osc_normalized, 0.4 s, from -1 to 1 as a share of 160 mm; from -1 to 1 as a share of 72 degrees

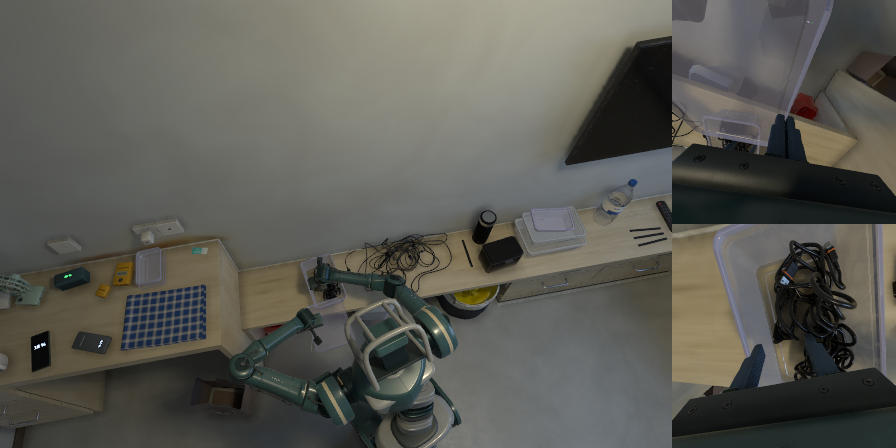R 569 8 63, 23 9 -97, -18 -97 -13, 56. L 375 146 192, 14 -4 -99, 24 97 0, 1. Base. Camera -224 236 1998, 46 -21 -86, -51 -86 -7

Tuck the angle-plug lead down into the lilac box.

[0.014, 0.005, -0.069, 0.000, 0.000, 0.000, -0.02, 0.000, 0.000, 0.000, 0.000, 0.000, 0.000, 0.99, 0.000, 0.000, 0.000]
